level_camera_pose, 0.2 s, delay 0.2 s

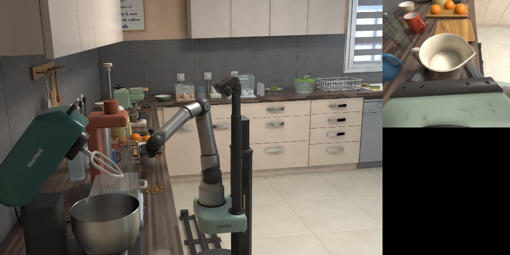R -254 615 2004, -30 50 81, 94 0 34, 83. Base. Camera 673, -1 23 97, 100 3 0
R436654751470550581594500534083 B500500500

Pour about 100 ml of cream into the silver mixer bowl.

R436648750465550579591500541073
